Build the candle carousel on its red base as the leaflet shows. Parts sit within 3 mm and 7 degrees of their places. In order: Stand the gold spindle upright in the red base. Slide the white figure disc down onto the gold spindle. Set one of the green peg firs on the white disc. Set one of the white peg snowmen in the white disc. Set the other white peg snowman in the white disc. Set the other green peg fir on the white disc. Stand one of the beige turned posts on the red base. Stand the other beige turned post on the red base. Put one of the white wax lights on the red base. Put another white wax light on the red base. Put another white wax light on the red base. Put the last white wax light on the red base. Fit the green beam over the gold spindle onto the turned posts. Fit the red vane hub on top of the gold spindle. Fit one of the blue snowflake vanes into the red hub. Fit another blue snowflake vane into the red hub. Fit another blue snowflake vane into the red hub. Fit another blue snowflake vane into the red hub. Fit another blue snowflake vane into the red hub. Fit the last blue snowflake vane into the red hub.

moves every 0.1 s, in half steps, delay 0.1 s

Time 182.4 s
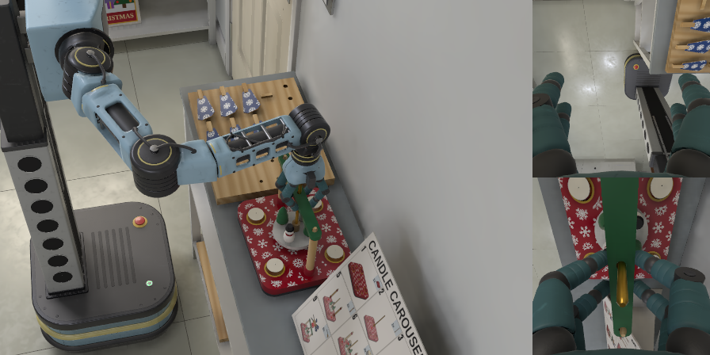C549 R530822513500600499596500527021t519482630i519518631m481519631r481482631e458769487 L471788681500600500523500403112t519566631i519434631m481434631r481566631e410751723

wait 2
Rt500505499i500490497m500490497r500510497
Rt500499500i500501500m500501500r500501500
Rt500498500i500502500m500502500r500498500
Rt500496500i500504500m500504500r500496500
Rt500490500i500510500m500510500r500488500
Rt500478500i500522500m500522500r500476499
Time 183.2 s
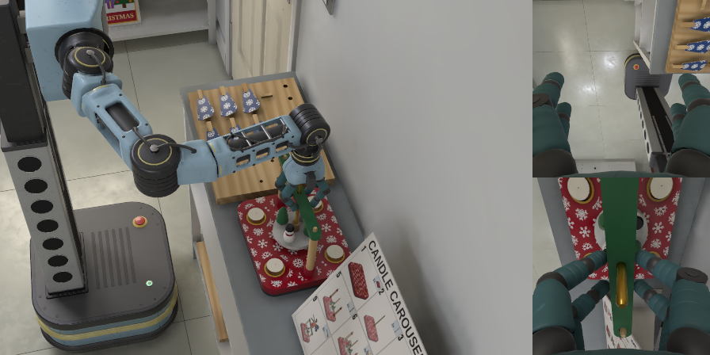C549 R530822513500600499596500527028t519478631i519522631m481522631r481479631e458769487 L471788681500600500523500403112t519566631i519434631m481434631r481566631e410751723

Ri500520500r500479500
Rt500487500r500486500
hold
Rr500498500
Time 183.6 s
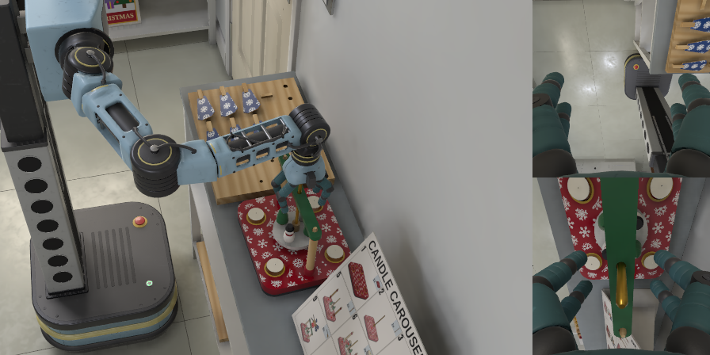C549 R530822513500600499596500527068t519457631i519542631m481542631r481458631e458769487 L471788681500600500523500403112t519566631i519434631m481434631r481566631e410751723

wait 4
R497490500
R497480500
R497456500
R496428501e506478501
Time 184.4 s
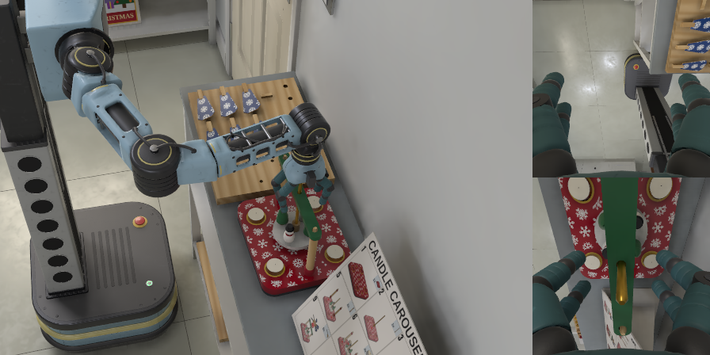C549 R530821513500600499596500527070t519457631i519543631m481543631r481457631e458768487 L471788681500600500523500403112t519566631i519434631m481434631r481566631e410751723

R496412505500498500500
R497410510500496500500
R499426528500492500500
R501450554500486500500
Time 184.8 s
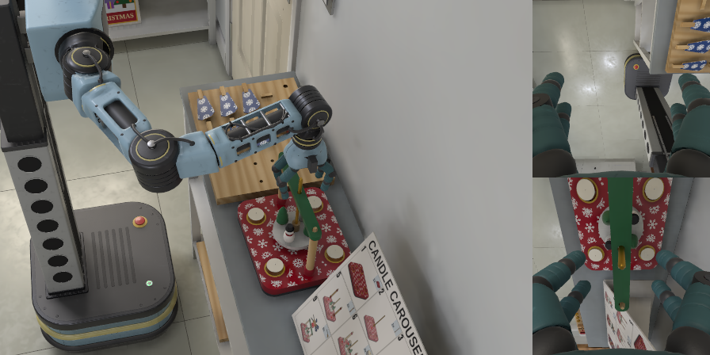C549 R530808514501600499596500528070t519457631i519543631m481543631r481457631e459765488 L471788681500600500523500403112t519566631i519434631m481434631r481566631e410751723

R504476588500478500500
R504500618500468500500
R505516639500460500500
R505526649500452500500
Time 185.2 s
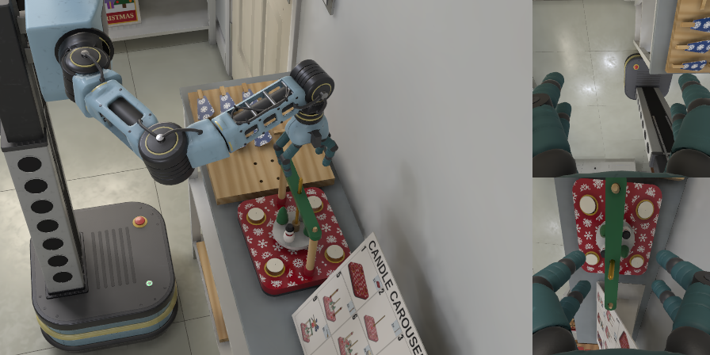C549 R531802526501600499592500539070t519457631i519543631m481543631r481457631e464764492 L471788681500600500523500403112t519566631i519434631m481434631r481566631e410751723

R505530652500444500500
R505534652502440499500e557510575
R504534650502436499500e557508585 Le503504500
R505536649502436499500e556506593
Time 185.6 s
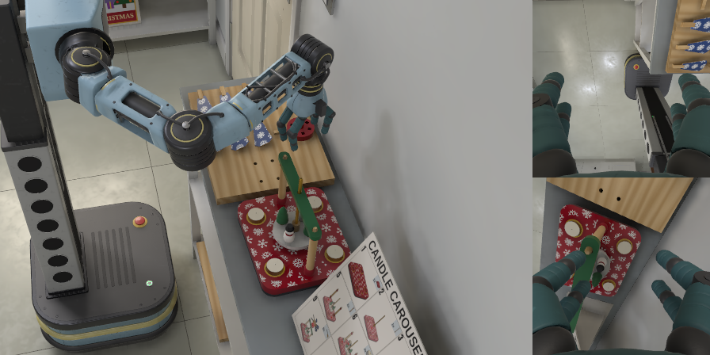C549 R532807551501600499577500564070t519457631i519543631m481543631r481457631e474766503 L472788681500600500523500403112t519566631i519434631m481434631r481566631e410751723

R505536649500436500500
R508538650500436500500
R507544642502438499500
R505558632502442499500
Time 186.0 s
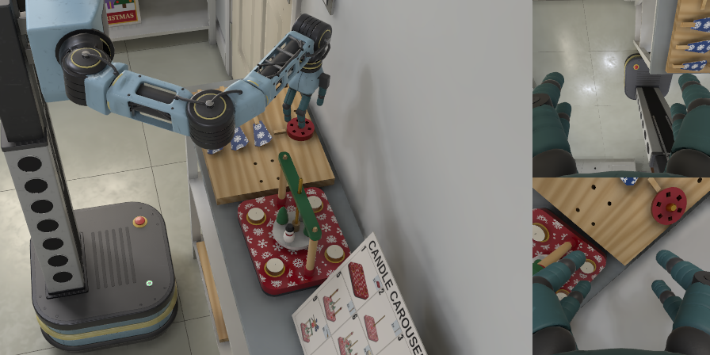C549 R533814576500600499548501588070t519457631i519543631m481543631r481457631e483768520 L471788682500600500523500403112t519566631i519434631m481434631r481566631e410753723

R503574610502448499500
R504592588502454499500
R503604563502462499500
R502612539502468499500e496540551
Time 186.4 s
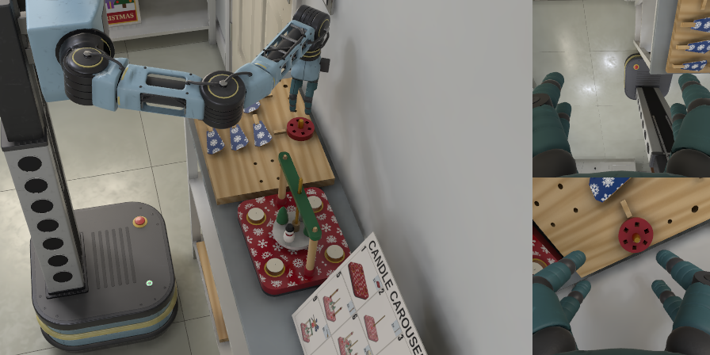C549 R534825596500600499518501598070t519457631i519543631m481543631r481457631e486772537 L471788682500600500523500403112t519566631i519434631m481434631r481566631e410753723

R501600522502476499500
R500576507502484499500
R500550500
hold
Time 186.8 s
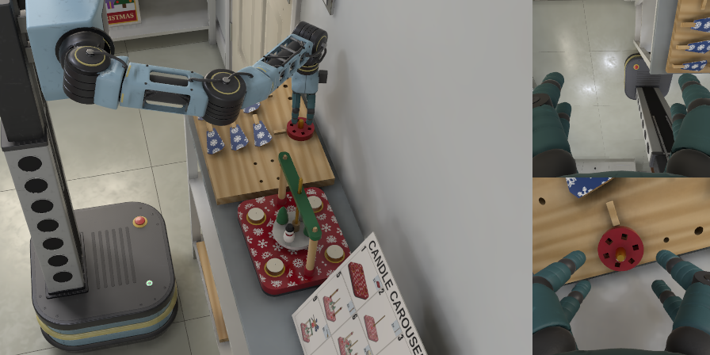C549 R535842602500600500502500600070t519457631i519543631m481543631r481457631e485778544 L471788682500600500523500403112t519566631i519434631m481434631r481566631e410752723

hold
R498502497
hold
hold
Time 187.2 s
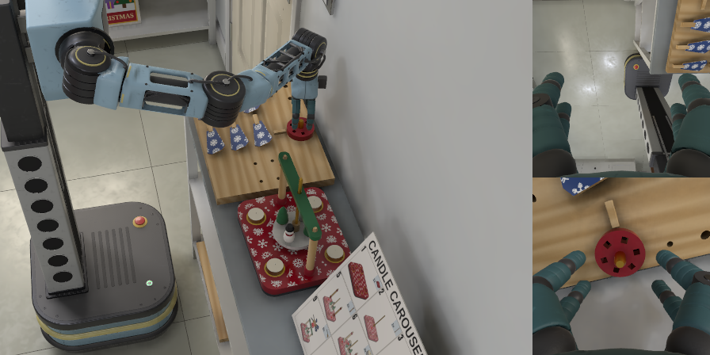C549 R535845602500600500501500600070t519457631i519543631m481543631r481457631e485780545 L471788682500600500523500403112t519566631i519434631m481434631r481566631e410752723

hold
hold
R499498496
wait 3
R498512497
R496526495
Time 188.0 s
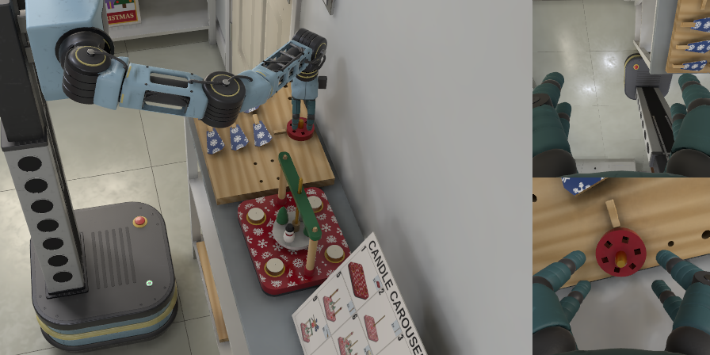C549 R535845602500600500501500600070t519457631i519543631m481543631r481457631e485780544 L471788682500600500523500403112t519566631i519434631m481434631r481566631e410752723

R498548497
R498560497
R498556497
R498542497
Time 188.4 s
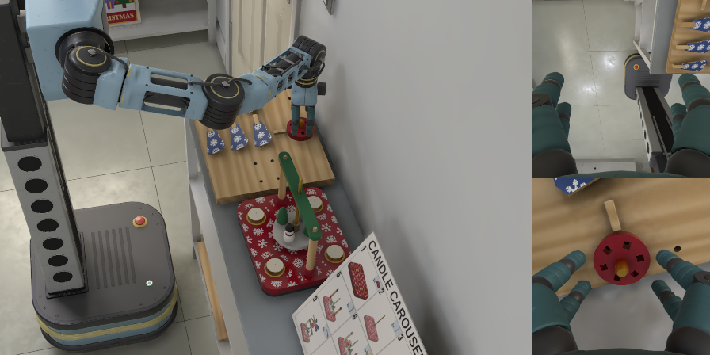C549 R535851602500600500501500600070t519457631i519543631m481543631r481457631e484783546 L471788682500600500523500403112t519566631i519434631m481434631r481566631e410752723

R497524500
hold
hold
R498498497
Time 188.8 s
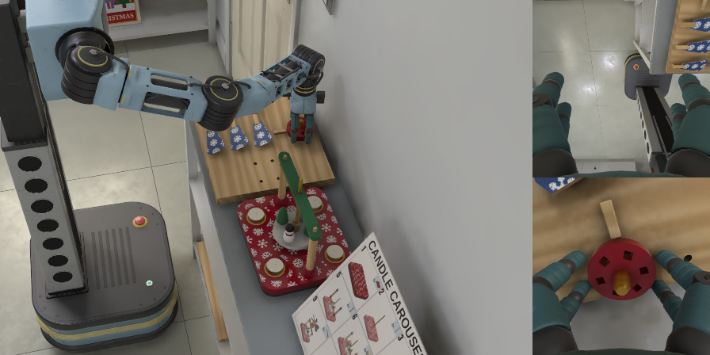C549 R535857602500600500501500600070t519457631i519543631m481543631r481457631e483785547 L471788682500600500523500403112t519566631i519434631m481434631r481566631e410752723

hold
hold
Rt500505500i500495500m500495500r500505500
R499498498500498500500
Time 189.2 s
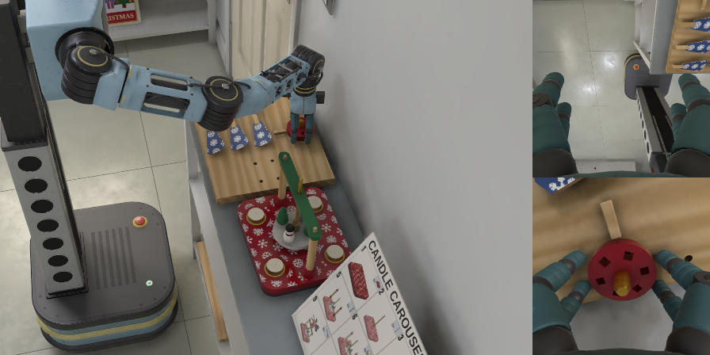C549 R535857602500600500501500600070t519457631i519543631m481543631r481457631e483785547 L471788682500600500523500403112t519566631i519434631m481434631r481566631e410752723

Rt500505500i500495500m500495500
Rt500505500i500495500m500495500r500505500
Rt500501500i500495500m500495500r500505500
Ri500499500m500500501r500500499
Rt500505500i500494500m500493500r500506500
Rt500510499i500487498m500486498r500513498
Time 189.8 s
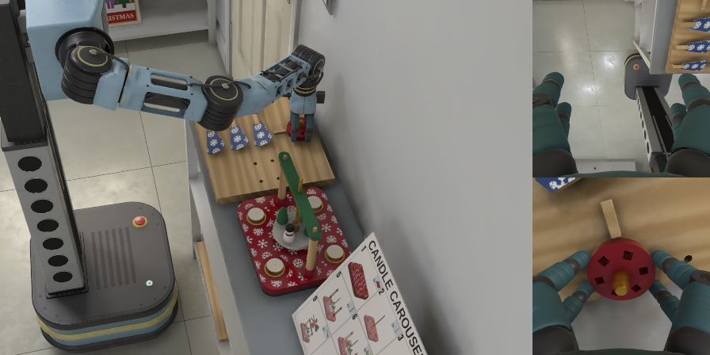C549 R535857602500600500500500600060t519461631i519538631m481539631r481461631e483785547 L471788682500600500523500403112t519566631i519434631m481434631r481566631e410752723

Rt500513498i500482497m500481497r500518497
hold
Rr500517498
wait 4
R499486498
R499476498
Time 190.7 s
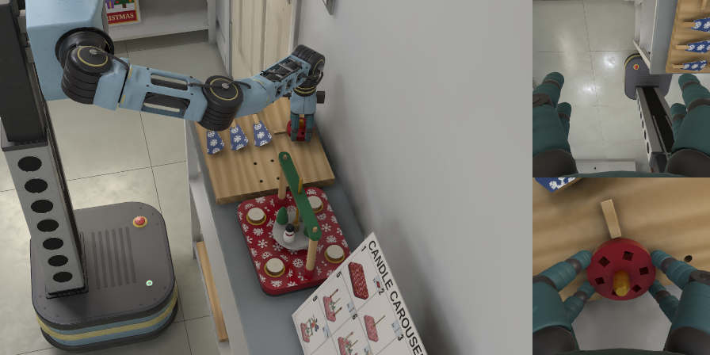C549 R535857602500600500500500600056t519464631i519536631m481537631r481463631e483785547 L471788682500600500523500403112t519566631i519434631m481434631r481566631e410752723

R499464498
R496454498
R498440497
R496424495
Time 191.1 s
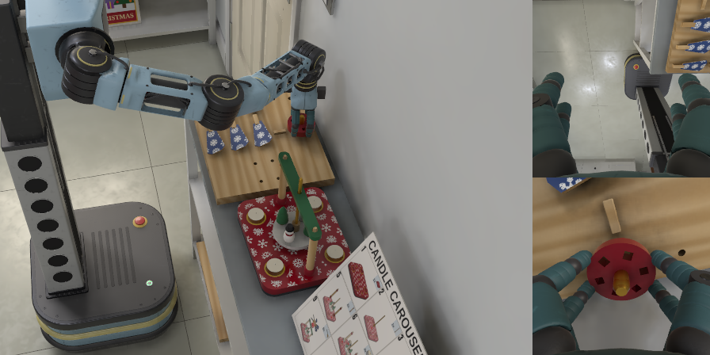C549 R535852602500600500500500600056t519464631i519536631m481537631r481463631e484783546 L471788682500600500523500403112t519566631i519434631m481434631r481566631e410752723

R497402490e511458482
R497386482e511448474
R495378471e508442464
R495378456
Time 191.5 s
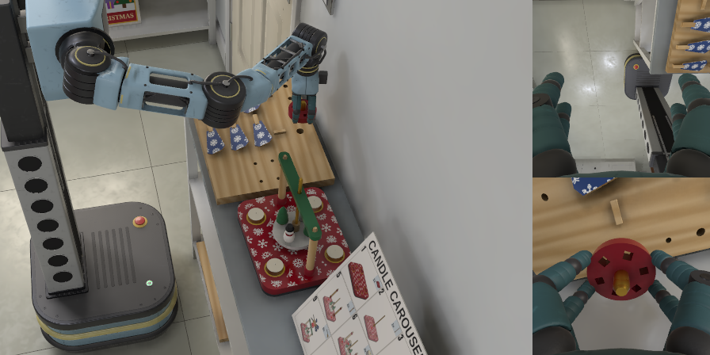C549 R535838601501600500501500600056t519464631i519536631m481537631r481463631e486777542 L471788682500600500523500403112t519566631i519434631m481434631r481566631e410752723

R493386438500498500500
R491396419
R490414400
R490432387
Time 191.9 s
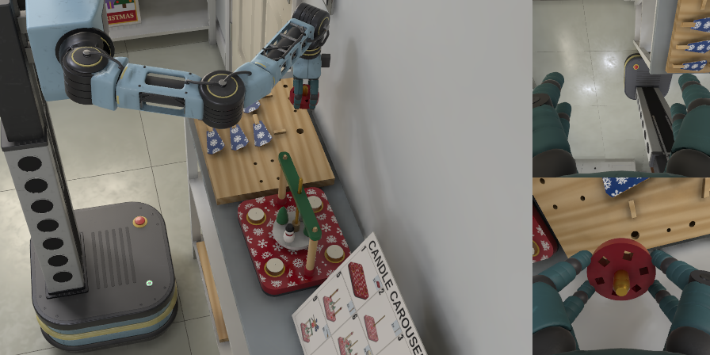C549 R534818592501600500500500600056t519464631i519536631m481537631r481463631e486769532 L471788682500600500523500403112t519566631i519434631m481434631r481566631e410752723

R490444377500498503500
R490454374
R489456373498498501500
R488458371500498500500e457486420
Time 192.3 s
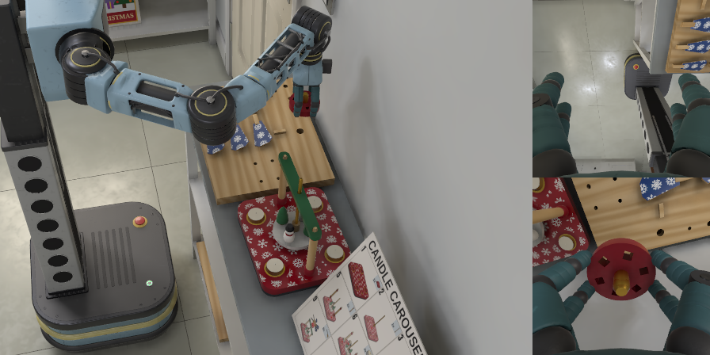C549 R533808573501600501499499600056t519464631i519536631m481537631r481463631e481766517 L471788682500600500523500403112t519566631i519434631m481434631r481566631e410752723

R488458371e456484425
R488458371e452482431
R489458373498498501500
R487460374
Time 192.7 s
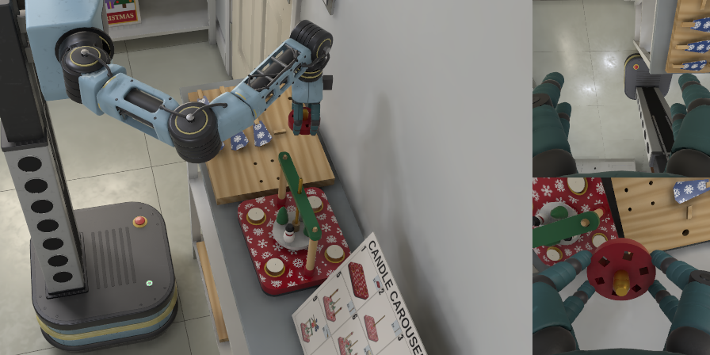C549 R532801552501600501498499600056t519464631i519536631m481537631r481463631e474763503 L471788681500600500523500403112t519566631i519434631m481434631r481566631e410752723

R489462373
R487468374
R487482384
R488498398500498500500
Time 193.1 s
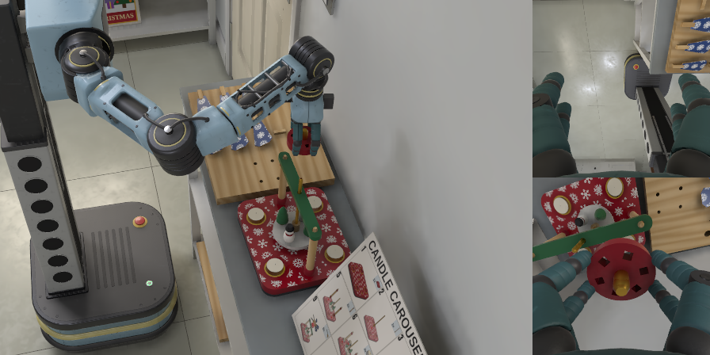C549 R530795531501600501497499600056t519464631i519536631m481537631r481463631e466762494 L471788681500600500523500403112t519566631i519434631m481434631r481566631e410752723

R491514429
R496524458
R497520482
hold
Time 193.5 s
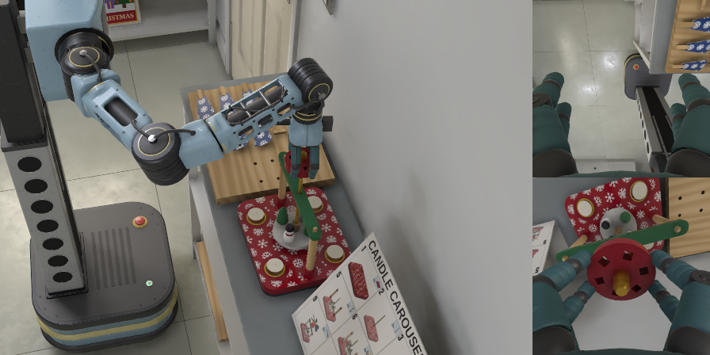C549 R529796517500600501496499600056t519464631i519536631m481537631r481463631e460762489 L471788681500600500523500403112t519566631i519434631m481434631r481566631e410752723

hold
hold
hold
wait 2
R498498504
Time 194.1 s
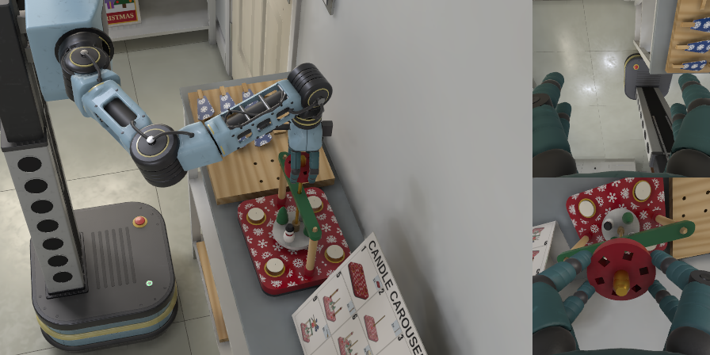C549 R529798516500600501496499600056t519464631i519536631m481537631r481463631e460763489 L471788681500600500523500403112t519566631i519434631m481434631r481566631e410752723

hold
hold
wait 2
R498500501
R498504501499500498500
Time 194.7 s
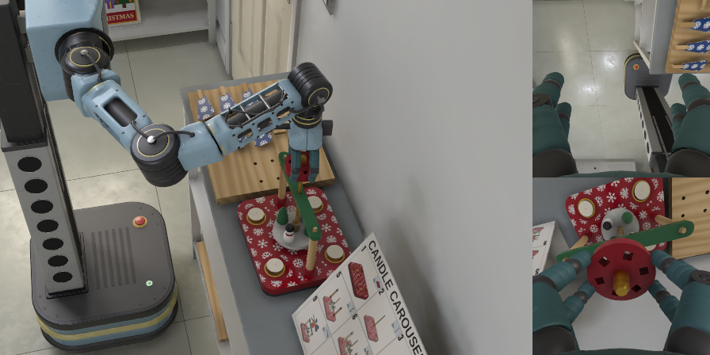C549 R529798517500600501496499600056t519464631i519536631m481537631r481463631e460763489 L471788681500600500523500403112t519566631i519434631m481434631r481566631e410752723

R498510501
R497512500
R497512500
R497512500
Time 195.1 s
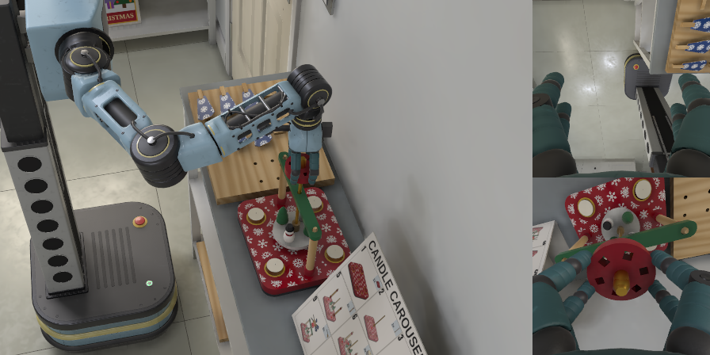C549 R529799517501600500496500600056t519464631i519536631m481537631r481463631e460763489 L471788681500600500523500403112t519566631i519434631m481434631r481566631e410752723

R498512501
R498512501
R498512501
R497512500
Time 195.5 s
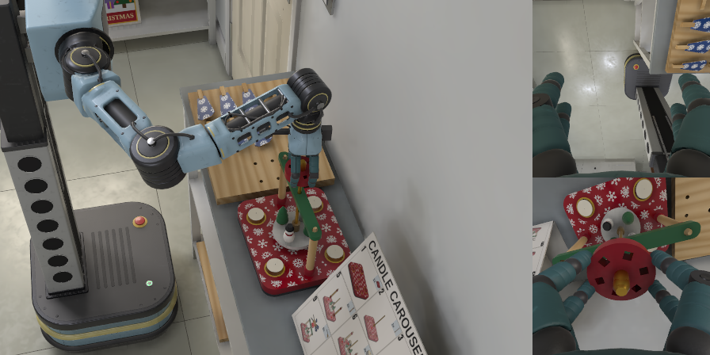C549 R529802517501600500496500600056t519464631i519536631m481537631r481463631e459764488 L471788681500600500523500403112t519566631i519434631m481434631r481566631e410752723

R497512500
R497512500t499510499i501483497m501482496r501516497
R498512501i501483497m501482496r501516497
R498512501i501483497m501482497r501516498
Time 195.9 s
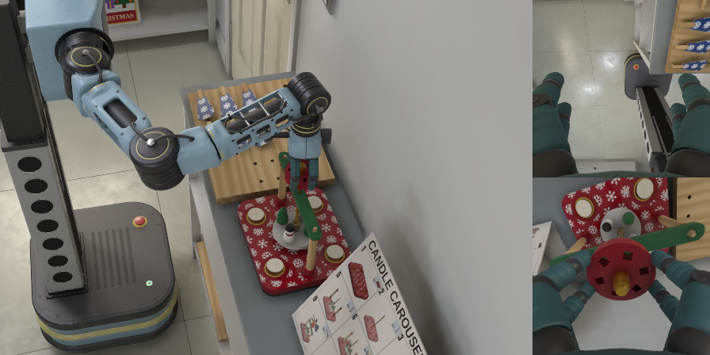C549 R529804517501600500496500600056t519464631i519536631m481537631r481463631e459764488 L471788681500600500523500403112t519566631i519434631m481434631r481566631e410752723

R498512501
R497512500
R497512500
R497512500
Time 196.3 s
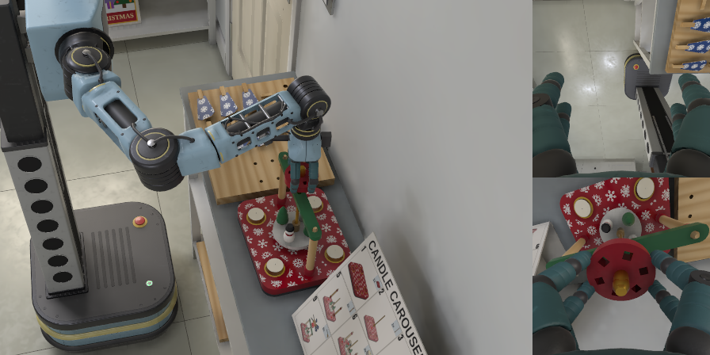C549 R529806517501600500496500600057t519464631i519536631m481537631r481463631e459765488 L471788681500600500523500403112t519566631i519434631m481434631r481566631e410752723

R497512500
R497512500
R498510501
hold
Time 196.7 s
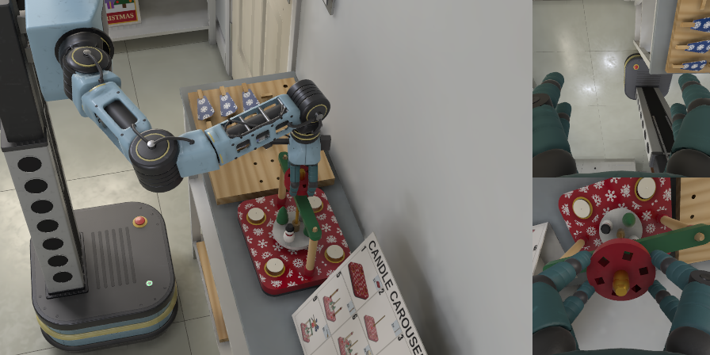C549 R529809516501600500496500600056t519464631i519536631m481537631r481463631e458765488 L471788681500600500523500403112t519566631i519434631m481434631r481566631e410752723

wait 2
R497500500t500505499i501492499m501491499r501508499
Rt501500500i500500501m500500501r500499500
Rt500498500i500502500m500502500r500498500
Rt500496500i500504500m500504500r500496500
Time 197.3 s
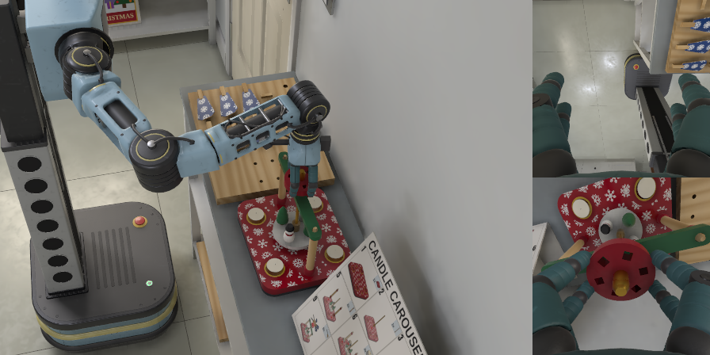C549 R529809517501600500496500600058t519463630i519537631m481538631r481462631e458765488 L471788681500600500523500403112t519566631i519434631m481434631r481566631e410752723

Rt499494500i500506500m500506500r500494500
hold
Rm500503500r500497500
hold
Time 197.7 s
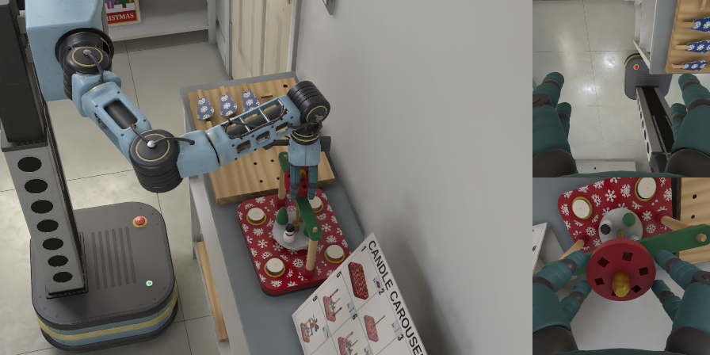C549 R529809517501600500496500600069t519457631i519542631m481543631r481457631e458766488 L471788681500600500523500403112t519566631i519434631m481434631r481566631e410752723

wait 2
R497490500m500499500
R496480501
R495460504
R495442506499498498500
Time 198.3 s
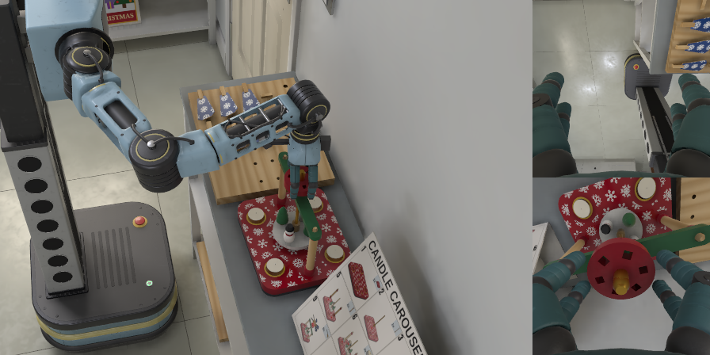C549 R529808516501600500496500600071t518456631i519543631m481544631r481456631e458765488 L471788681500600500523500403112t519566631i519434631m481434631r481566631e410752723

R486434521500494497500
R470440543501486494500e497484500
R453458573501478492500e487486492
R434478602500466487500
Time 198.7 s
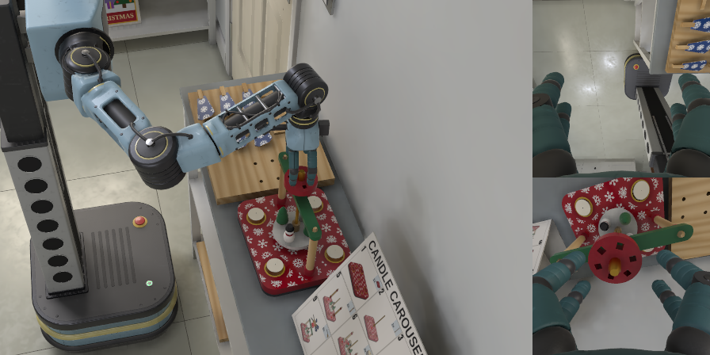C549 R528799519503600500493500600071t518456631i519543631m481543631r481456631e459763488 L472788681500600500523500403112t519566631i519434631m481434631r481566631e410752723

R426502624504456485500
R424522638507448482500
R429538642510440480500
R436550644511434479500
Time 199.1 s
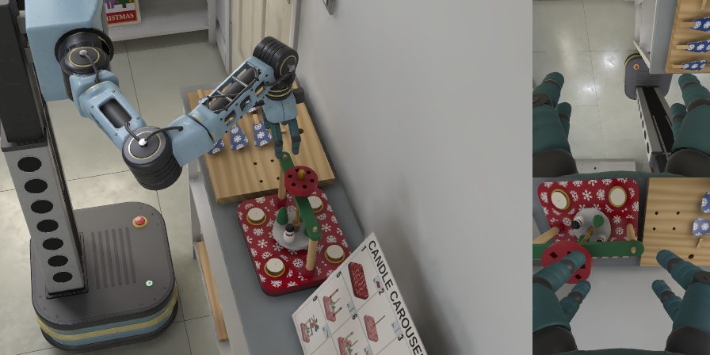C549 R517797538511599503471501596071t518456631i519544631m481543631r481456631e457763486 L471788681500600500523500403112t519566631i519434631m481434631r481566631e410752723

R443558643516430478500
R447564643519426478500
R450566643523424480500e528522524
R453566641524422482500e532524526
